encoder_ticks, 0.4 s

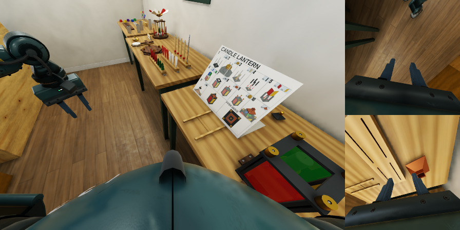R joints 71 128 -91 82 -93 86 -61, 1 -730 131, -31 -8 -95, 27 -96 -1, 50. L joints 98 72 -90 113 -84 97 -93, 400 339 181, -1 0 -100, -72 70 0, 40. Torso joints 424. Base. Head 0 49. Camera 108 0 489, 66 0 -75, 0 -100 0
2861,3508,1014,2986,995,3021,1357,50,3163,2870,1027,3330,1087,3146,985,40,424,0,0,2048,2049,2601

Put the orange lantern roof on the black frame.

2925,3459,895,2790,956,2884,1060,50,3162,2870,1026,3330,1086,3145,984,40,425,0,0,2048,2049,2600
